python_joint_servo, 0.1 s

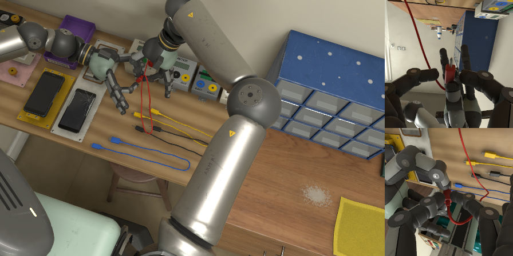R joints 105 15 -111 72 -67 45 -123, 565 -12 190, -29 37 -88, 3 -92 -39, 5, tips 0 -14 143, 23 86 142, 0 8 146, -23 85 142. L joints 59 44 -72 93 -33 33 -39, 557 -8 174, -1 -97 -26, 100 -1 -1, 25, tips 0 23 129, 23 -101 130, 0 -20 130, -23 -101 130. Torso joints 742. Base. Camera 76 -232 1126, 38 4 -92, 31 -95 9
right.servo_j([1.826, 0.268, -1.929, 1.254, -1.165, 0.778, -2.144])
right.gripper.move(0.005)
right.move_thumb(0.000, -0.014, 0.143)
right.move_index(0.023, 0.086, 0.142)
right.move_middle(0.000, 0.008, 0.146)
right.move_ring(-0.023, 0.085, 0.142)
left.servo_j([1.035, 0.766, -1.263, 1.622, -0.571, 0.574, -0.676])
left.gripper.move(0.025)
left.move_thumb(0.000, 0.023, 0.129)
left.move_index(0.023, -0.101, 0.130)
left.move_middle(0.000, -0.020, 0.130)
left.move_ring(-0.023, -0.101, 0.130)
torso.move(0.742)
base.move(0.000, 0.000, 0.000)

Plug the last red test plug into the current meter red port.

right.gripper.move(0.000)
right.move_thumb(0.000, 0.011, 0.130)
right.move_index(0.023, 0.084, 0.143)
right.move_middle(0.000, -0.033, 0.115)
right.move_ring(-0.023, 0.080, 0.144)
left.servo_j([1.051, 0.799, -1.269, 1.629, -0.597, 0.586, -0.685])
left.gripper.move(0.024)
left.move_thumb(0.000, 0.022, 0.129)
left.move_index(0.023, -0.101, 0.129)
left.move_middle(0.000, -0.021, 0.131)
